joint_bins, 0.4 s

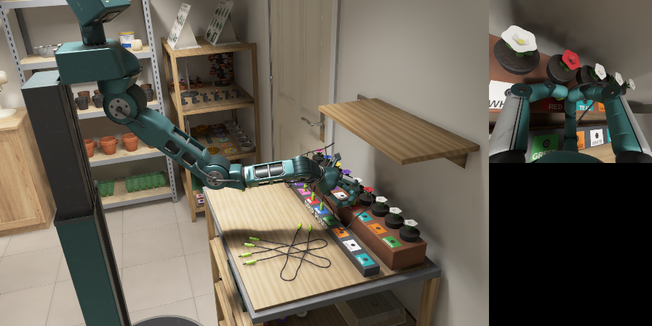R joints 19 41 58 43 -58 53, 761 -177 118, 76 -34 -56, -30 -94 16, 2, tips 0 -14 139, 4 2 135, -8 5 135. Torso joints 704. Base. Camera 115 -1185 808, 23 87 -43, 96 -28 -5

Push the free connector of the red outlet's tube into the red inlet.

128 129 113 135 138 116 20 128 138 119 117 122 114 139 122 115 128 128 128 128
